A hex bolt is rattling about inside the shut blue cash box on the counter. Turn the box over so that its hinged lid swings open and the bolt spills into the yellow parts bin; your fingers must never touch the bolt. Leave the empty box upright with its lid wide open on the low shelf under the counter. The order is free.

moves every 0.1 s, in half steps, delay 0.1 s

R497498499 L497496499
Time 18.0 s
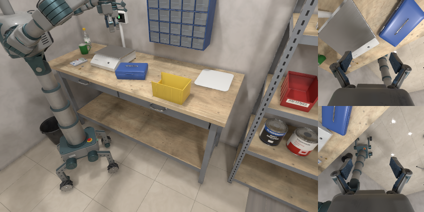C540 R428573510500600500539500408096e398532436 L411600622499600501539501408096e334563636

B500498502
B500491507
B501483513
R501498490 B501474519
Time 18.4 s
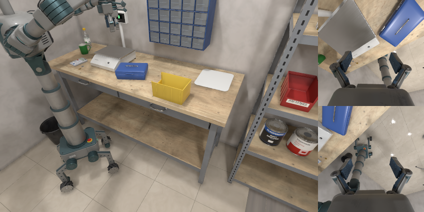C540 R429573511501600499541499409096e401532435 L409600623500600500541500409096e333563633

B501466526
B502458532
B503451536
B503446541
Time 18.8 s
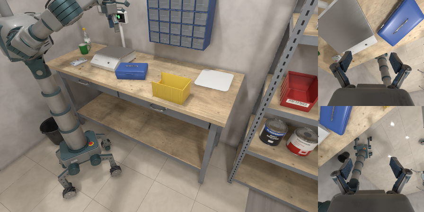C540 R437573506500600500549500413096e416532427 L407600616500600500549500413096e330563619

L501498494 B503442546
B504438549
B505434550
B505432552
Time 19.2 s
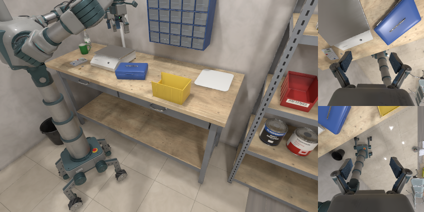C540 R450573502500600500561500421096e440532422 L404600606499600500562501421096e327563599

B505431553
B505431553
B504432552
B504435550
